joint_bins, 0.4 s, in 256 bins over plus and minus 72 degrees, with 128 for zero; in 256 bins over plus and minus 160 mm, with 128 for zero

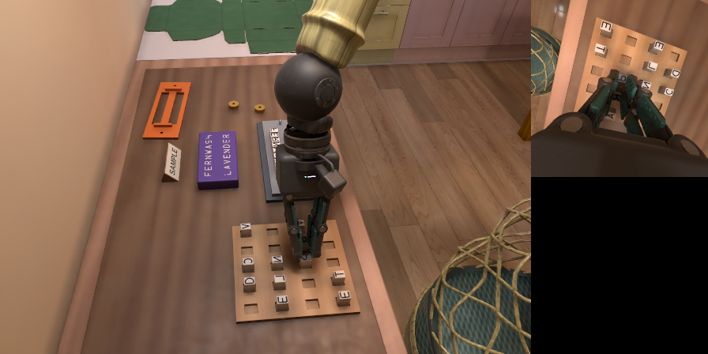R joints 132 -7 38 102 -10 -28 113, 629 220 51, -8 33 -94, 97 26 1, 15. Torso joints 528. Camera 630 606 555, 11 -71 -70, -99 -16 1

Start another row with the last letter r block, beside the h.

131 129 129 128 129 126 128 23 128
